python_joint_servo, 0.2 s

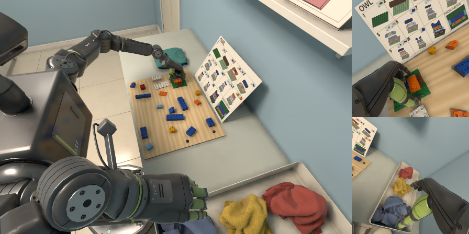R joints 3 124 27 128 -74 64 -127, 370 -261 414, 0 0 -100, 100 0 0, 96, tips 15 -12 123, 21 106 124, 4 106 125, -13 107 122, -28 104 102. L joints 54 74 -77 71 99 -30 -2, 507 518 49, 1 -16 -99, -100 -10 0, 48, tips 16 -3 124, 15 -90 125, 6 -44 74, -10 -40 66, -21 -39 59. Torso joints 437. Base. Camera 377 -349 820, 7 59 -80, 99 -16 -3
right.servo_j([0.048, 2.171, 0.470, 2.239, -1.291, 1.113, -2.225])
right.gripper.move(0.096)
right.move_thumb(0.015, -0.012, 0.123)
right.move_index(0.021, 0.106, 0.124)
right.move_middle(0.004, 0.106, 0.125)
right.move_ring(-0.013, 0.107, 0.122)
right.move_little(-0.028, 0.104, 0.102)
left.servo_j([0.949, 1.285, -1.339, 1.243, 1.726, -0.526, -0.043])
left.gripper.move(0.048)
left.move_thumb(0.016, -0.003, 0.124)
left.move_index(0.015, -0.090, 0.125)
left.move_middle(0.006, -0.044, 0.074)
left.move_ring(-0.010, -0.040, 0.066)
left.move_little(-0.021, -0.039, 0.059)
torso.move(0.437)
base.move(0.000, 0.000, 0.000)

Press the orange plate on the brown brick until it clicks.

left.gripper.move(0.050)
left.move_thumb(0.016, -0.002, 0.124)
left.move_index(0.015, -0.091, 0.126)
